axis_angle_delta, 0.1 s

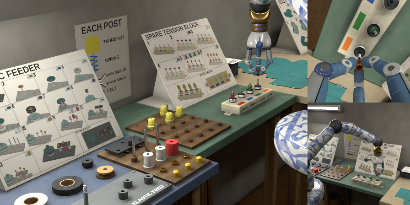R 405 -429 103, -1 0 -100, 97 -25 -1, 9, tips 0 -12 147, 11 6 147, -11 7 147. Base. Camera -34 1266 582, 44 -84 -32, -89 -45 -4

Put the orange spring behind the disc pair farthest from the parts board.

position: 0.1 0.0 -0.5; gripper: 0.0; thumb: 0.0 0.5 -0.2; index: -0.8 -0.4 -0.4; middle: 0.6 -0.3 -0.3
base: 0.0 0.0 0.0
